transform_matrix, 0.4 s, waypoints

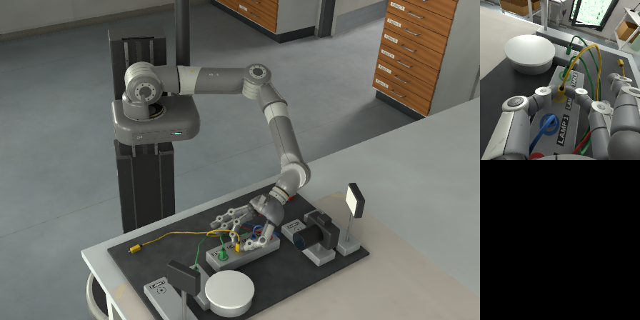R 586 222 75, 44 -73 -52, -81 -57 12, 7, tips 0 -14 173, 30 95 176, 0 15 177, -30 95 176. Base. Camera 1839 -154 1285, -79 23 -57, 25 97 4
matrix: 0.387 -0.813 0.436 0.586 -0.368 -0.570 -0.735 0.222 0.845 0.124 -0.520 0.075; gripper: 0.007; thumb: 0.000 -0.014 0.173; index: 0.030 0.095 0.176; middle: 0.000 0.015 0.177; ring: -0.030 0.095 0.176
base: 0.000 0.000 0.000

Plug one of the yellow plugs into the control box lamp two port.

matrix: 0.388 -0.811 0.437 0.586 -0.364 -0.571 -0.736 0.221 0.847 0.126 -0.517 0.075; gripper: 0.028; thumb: 0.000 -0.028 0.177; index: 0.030 0.122 0.159; middle: 0.000 0.025 0.178; ring: -0.030 0.123 0.158
